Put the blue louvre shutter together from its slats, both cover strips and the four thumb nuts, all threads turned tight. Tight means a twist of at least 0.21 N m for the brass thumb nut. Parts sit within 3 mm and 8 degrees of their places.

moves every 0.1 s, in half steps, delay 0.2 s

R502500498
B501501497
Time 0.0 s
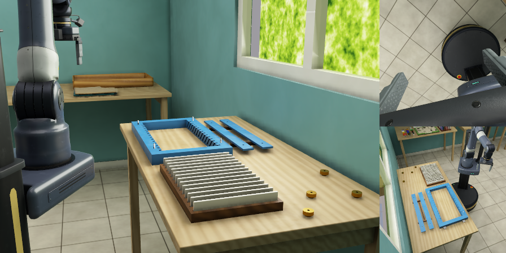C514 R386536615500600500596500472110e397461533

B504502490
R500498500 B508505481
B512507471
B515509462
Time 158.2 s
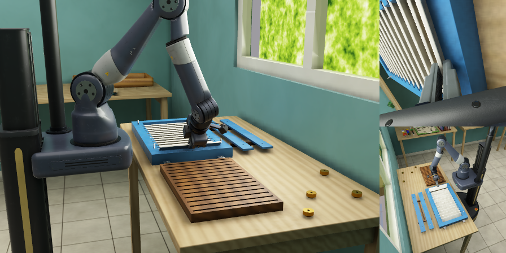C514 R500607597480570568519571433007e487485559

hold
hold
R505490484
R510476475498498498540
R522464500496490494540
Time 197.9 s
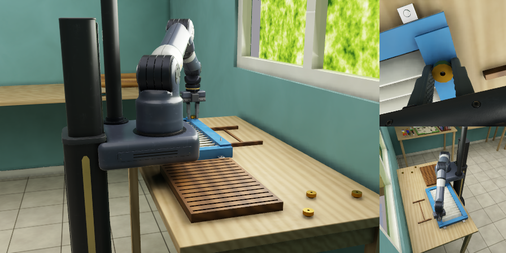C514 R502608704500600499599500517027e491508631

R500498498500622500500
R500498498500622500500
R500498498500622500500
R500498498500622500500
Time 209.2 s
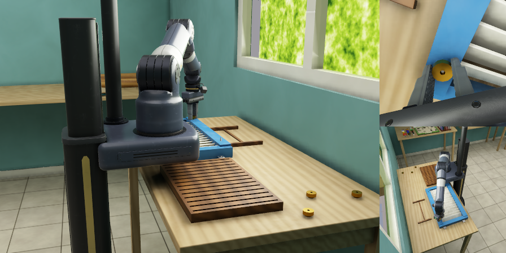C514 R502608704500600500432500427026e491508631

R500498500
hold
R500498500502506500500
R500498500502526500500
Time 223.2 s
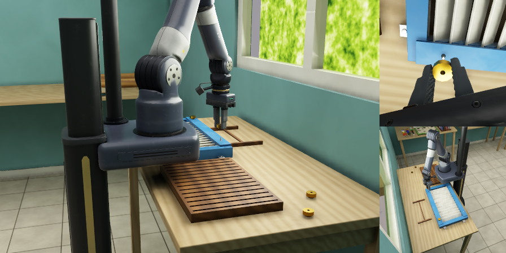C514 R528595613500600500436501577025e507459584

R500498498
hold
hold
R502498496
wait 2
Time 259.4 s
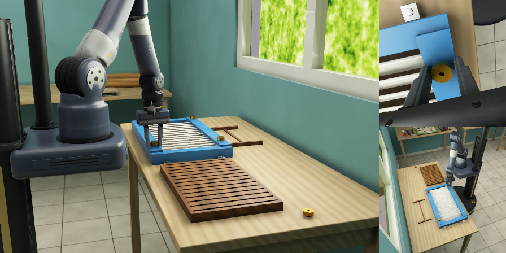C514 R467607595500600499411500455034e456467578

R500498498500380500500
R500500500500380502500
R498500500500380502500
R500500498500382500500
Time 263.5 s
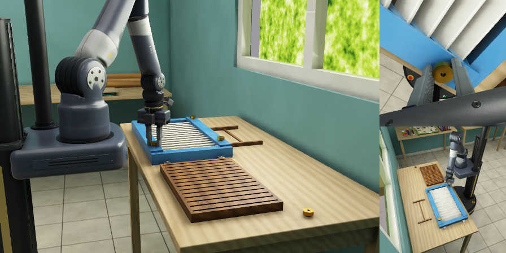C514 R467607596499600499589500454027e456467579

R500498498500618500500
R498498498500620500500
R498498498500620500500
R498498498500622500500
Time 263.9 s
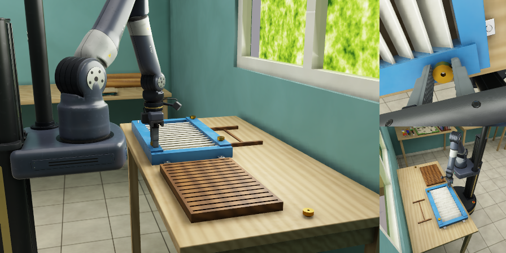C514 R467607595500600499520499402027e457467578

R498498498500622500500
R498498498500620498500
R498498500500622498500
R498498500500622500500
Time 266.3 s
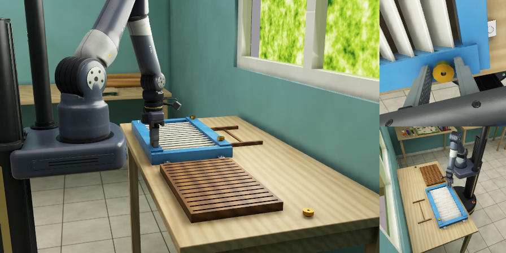C514 R467607596500600499544500410034e456467578

R500498498500380500500
R500498498500380500500
R500500498500380500500
R500500498500380500500
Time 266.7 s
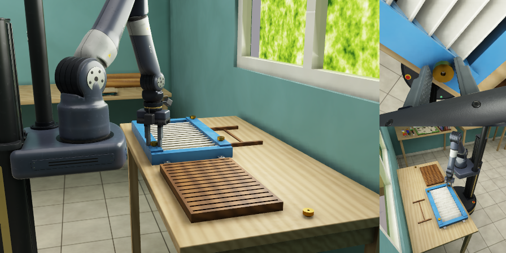C514 R467607596500600499598500479034e456467578

R500498498500378500500
R500498498500388500483
R500500498500430500500
R500500498500474500500
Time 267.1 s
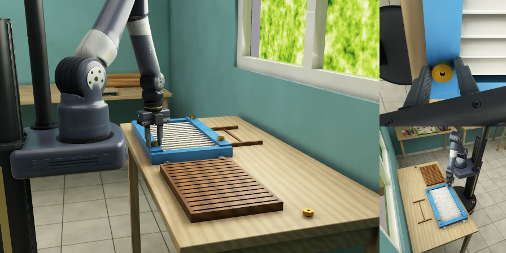C514 R467607596500600499584500555034e456467578

hold
hold
hold
R500498500500550500500
R500498500500600500500
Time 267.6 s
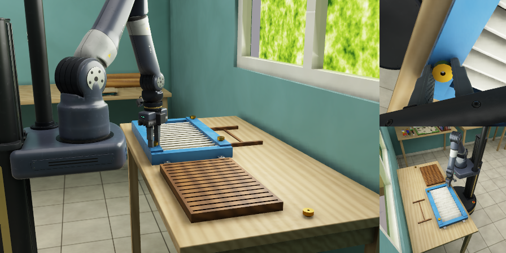C514 R467607595500600499554501584025e456467578

R500498500500620500500
R500498500500622500500
R500498500500622500500
R500498500500622500500
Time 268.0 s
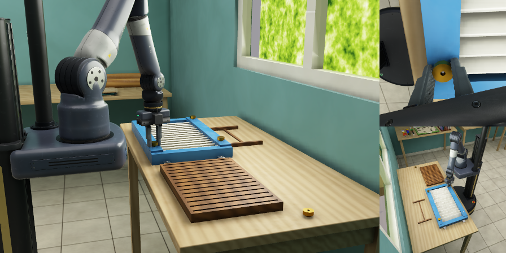C514 R467607596500600499591501542025e456467578

R500498498500624498500
R500498498500624498500
R500498498500622500500
R500498498500620500500
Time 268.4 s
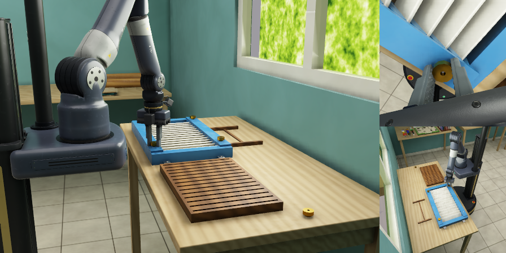C514 R467607596500600499589500455025e456467578

R500498498500620500500
R500498498500620498500
R500498498500620498500
R500498498500622500500
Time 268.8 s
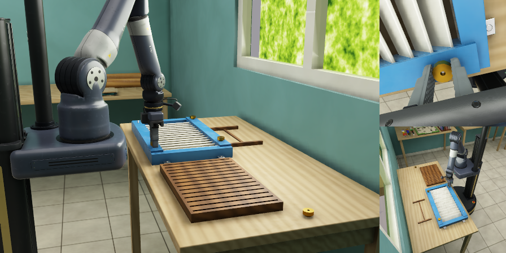C514 R467607595499600499520500402025e457467578

R498498500500622500500
R498498500500620500500
R498498500500620500500
R498498500500620500500
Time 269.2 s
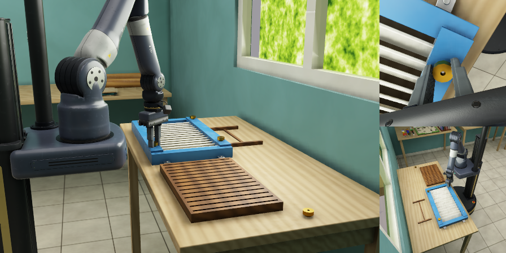C514 R467607595500600499445499417025e456467578

R498498500500622500500
R500498500500612498510
R500498500500570498509
R500498500500526500500
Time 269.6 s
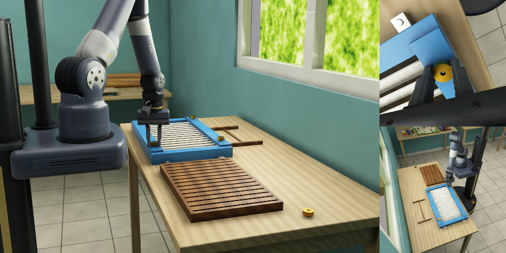C514 R467607595499600499400499503025e457467578

hold
R500498496500492500500
R500498496500454500500
R500500498500414500500
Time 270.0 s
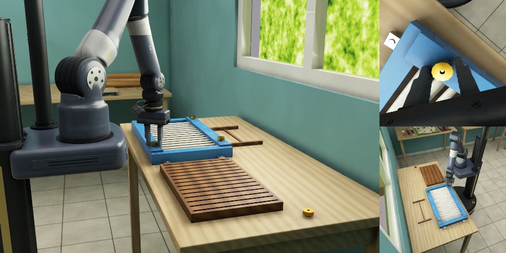C514 R467607596500600499406500533034e456467578

R500500498500394500500
R500500498500390500500
R500498498500390502500
R500498500500388502500
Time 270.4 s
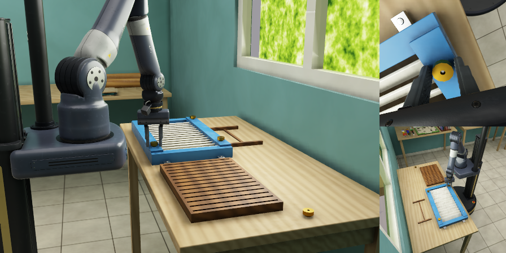C514 R467607595500600499402500481034e456467578

R500498500500390500500
R500500498500388500500
R500500498500388500500
R500500498500388502500
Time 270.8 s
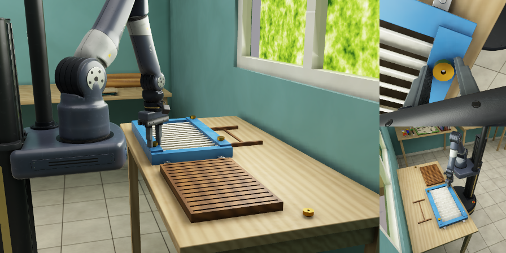C514 R467607596500600499448499415034e456467578

R500498498500390502500
R500498498500388500500
R500498498500388500500
R498500498500390500500
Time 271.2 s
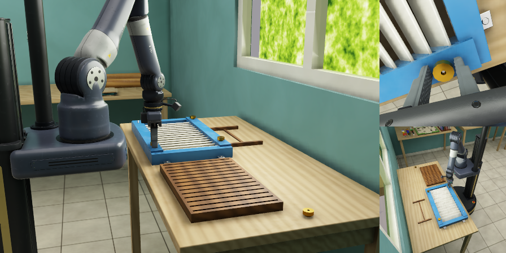C514 R467607596499600499528499404034e456467578

R500500498500390500500
R500500498500388502500
R500498498500390502500
R500498498500388500500
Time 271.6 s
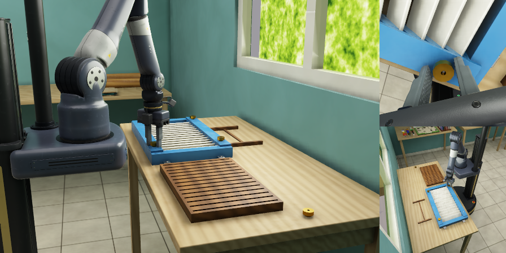C514 R467607596500600499590499455034e456467579

R500498498500388500500
R500500498500388500500
R500500498500390500500
R500498498500390500500
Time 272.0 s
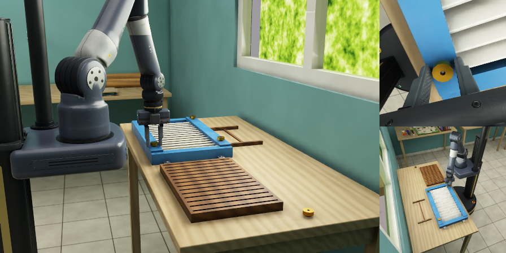C514 R467607596500600499593501536034e456467578

R500498498500388502500
R500500498500396502483
R500500498500436500500
R500498498502476500500
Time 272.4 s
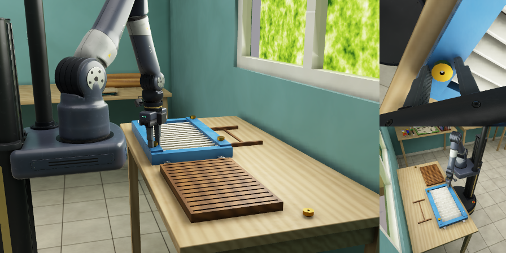C514 R467607596500600499537501593034e456467578

R500498500502496500500
hold
hold
R500498498500546500500
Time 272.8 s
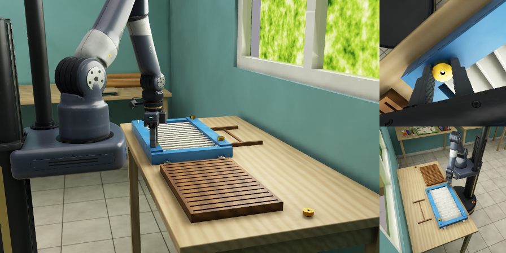C514 R467607595499600499509501600026e456467578

R500498498500594500500
R500498498500612500500
R500498498500610498500
R500498498500612498500
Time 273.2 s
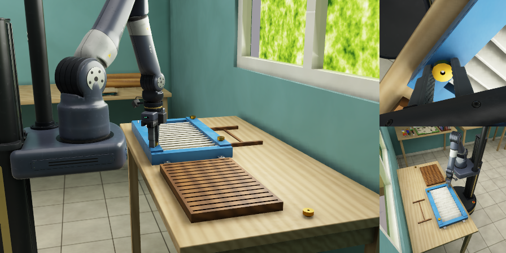C514 R467607595499600499531501595025e456467578

R500498498500612500500
R500498498500612500500
R500498498500612500500
R500498500500612500500
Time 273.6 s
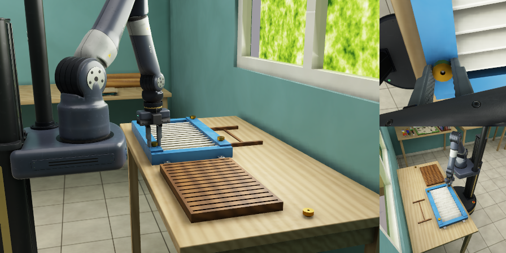C514 R467607595500600499595500531025e456467578

R500498500500614500500
R500498500500612500500
R500498500500612498500
R500498500500612498500
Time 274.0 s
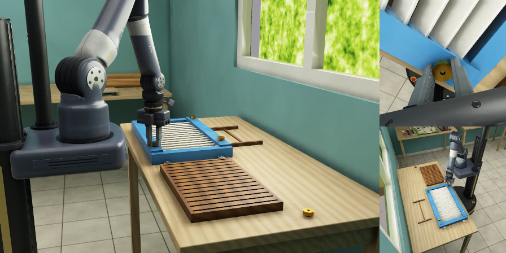C514 R467607595499600499587500450025e456467578

R500498500500612498500
R500498500500612498500
R500498500500612498500
R500498500500614498500
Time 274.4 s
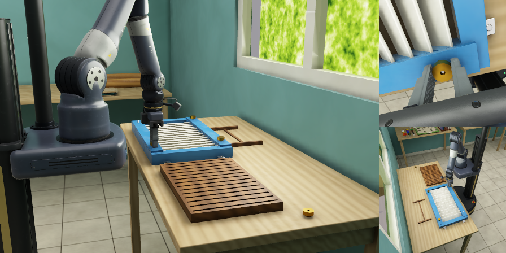C514 R467607595499600499521499402025e456467579

R500498500500612500500
R500498500502612500500
R500498500500606498500
R500498500500566498500
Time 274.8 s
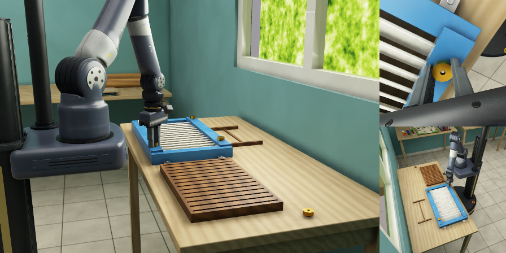C514 R467608595500600499450499413025e457467579

hold
R500498498500506500500
hold
hold
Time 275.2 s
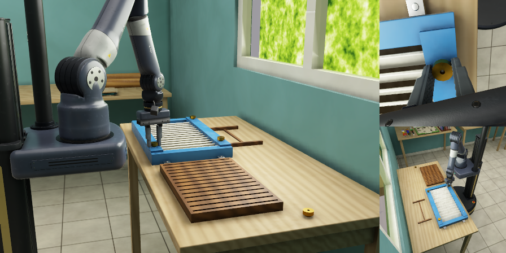C514 R467607596500600499410499456027e456467579

R500498498500502500510
R500498498500502500509
hold
hold
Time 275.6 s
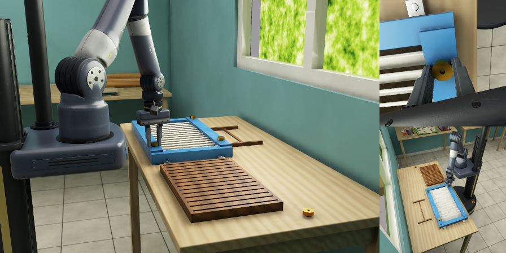C514 R467607596500600499410499457033e456467579

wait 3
R500480498
R504460494502500500510
R524452474
R546458448
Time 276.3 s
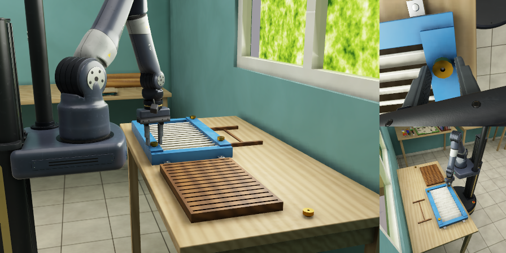C514 R467605596500600499410499457036e455466577

R567472429500492500500
R578482418500484500500
R583490411498480500500
R583494409498478500500
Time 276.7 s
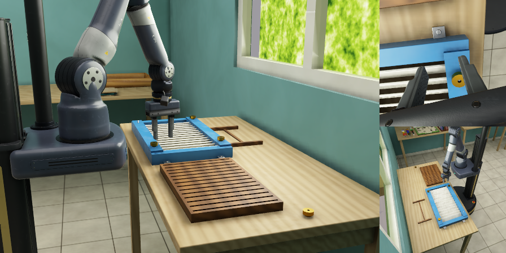C514 R478597584500600500411500454046e457459565

R585498409500476498500
R583500409500476498500
R585502409498474498500
R585504409498470500500
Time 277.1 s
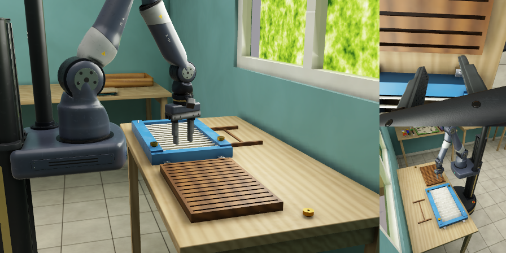C514 R496596565499600500420500440046e466459552

R585506409498468500500
R583506411498468498500
R583506411500464498500
R583508409500462498500
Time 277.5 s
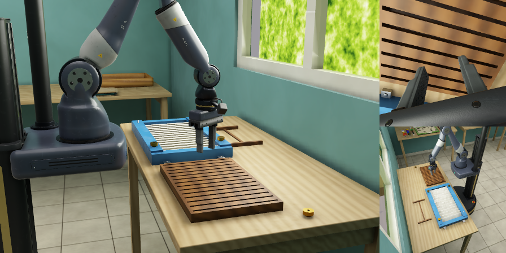C514 R512597549499600500433499426046e476462540

R583508411498460500500
R583508411498458500500
R583510411500456498500
R581510411500454498500
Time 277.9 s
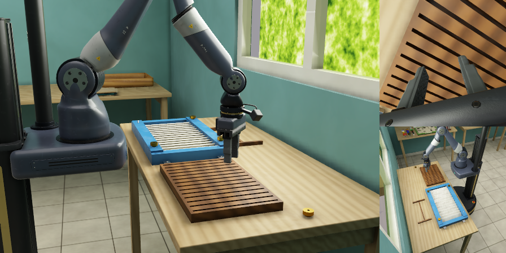C514 R530598530499600500456500410046e485469529

R582510413498452498500
R581512411498450498500
R582514413500450500500
R580514416500454500500
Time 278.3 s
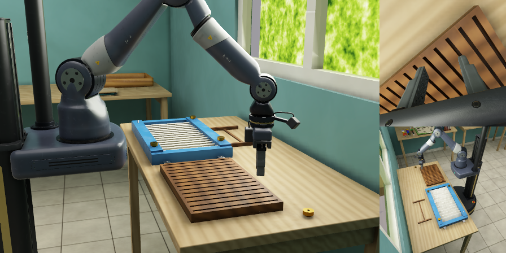C514 R549600511500600500488500401046e493478519

R572514422498472498500
R567514429
R556512442500502498500
R542510453
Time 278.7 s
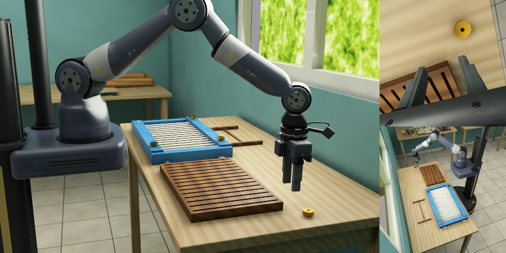C514 R566604493499600500519500402046e502493509

R524506474500504498500
hold
hold
hold
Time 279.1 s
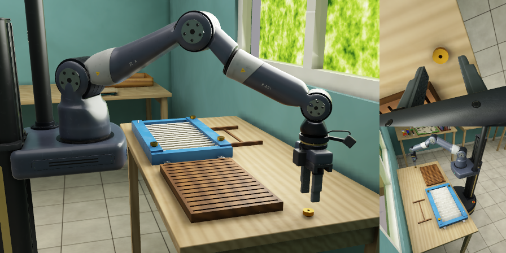C514 R576607483500600501518501402046e506505504

hold
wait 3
R498496502
hold
hold
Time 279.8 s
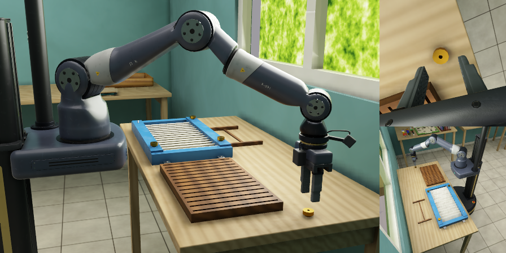C514 R576606483500600500517500402046e506505504

hold
R496534502
R496566504
R498564504
R500540502
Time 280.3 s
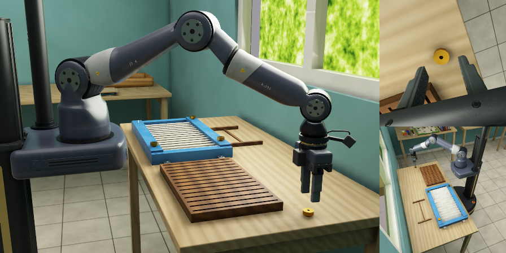C514 R576609483500600500517500402046e506506504

R498520500
R498508500
hold
hold
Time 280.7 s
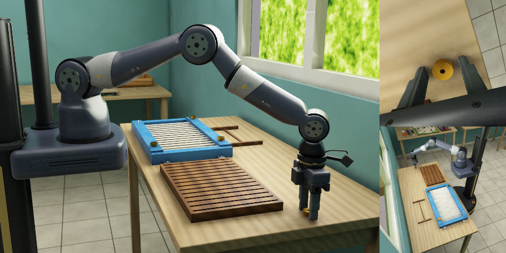C514 R576619484500600500517500402046e508513503

R498498500500500500471
hold
hold
hold
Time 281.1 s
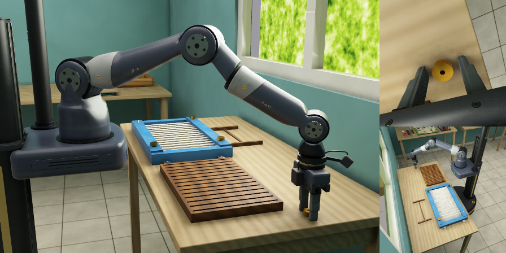C514 R576620484500600500517500402040e508513503

hold
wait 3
R498482500
R494466504
R484446523500496500500
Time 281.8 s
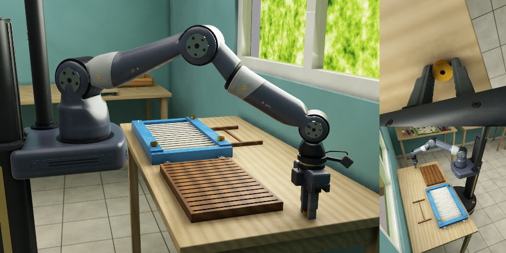C514 R576620484500600500517500402027e508513503

R468438549500492500500
R450440574500488500500
R437452593500486500500
R431466600500482502500
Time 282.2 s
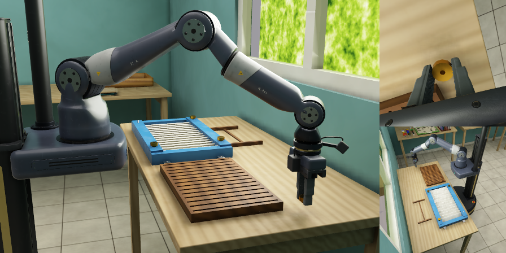C514 R572610489500600500520500402027e505502506

R430472604500476502500
R430478604500460500500
R430480606500444500500
R428482606500434500500
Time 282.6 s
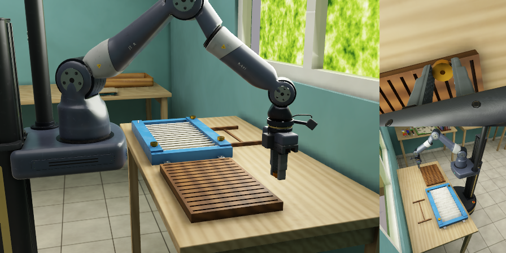C514 R560603507500600500531500405027e498484518

R430484604500432502500
R430488604500430502500
R430490602502428500500
R428490604502426500500
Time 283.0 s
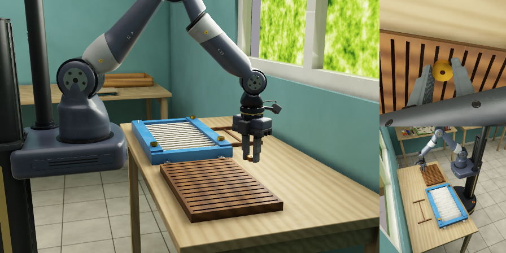C514 R545599529501600499568499426027e490474531

R430490604500426502500
R430490606500424502500
R430492606502422500500
R430494606502420500500
